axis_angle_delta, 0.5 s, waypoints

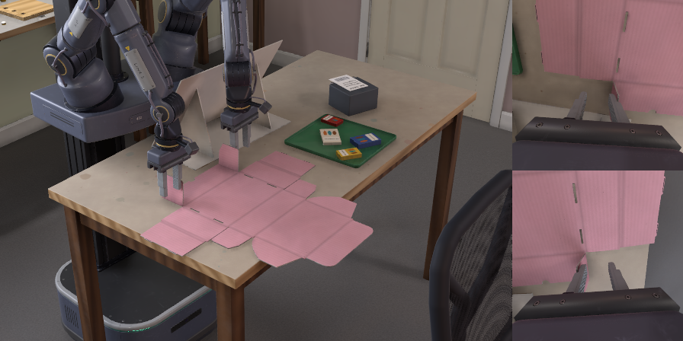R 444 -208 865, 0 -4 -100, 7 -100 4, 39. L 422 81 864, 0 4 -100, 8 -100 -4, 40. Base. Camera 1762 -1329 1897, -58 64 -50, 74 67 0

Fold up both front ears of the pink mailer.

right position: -0.3 3.9 -1.5; rotation: 0.86 -0.44 0.28 0.1; gripper: 4.0
left position: 0.3 -3.9 -1.5; rotation: -0.89 -0.43 -0.13 0.1; gripper: 4.0
base: 0.0 0.0 0.0
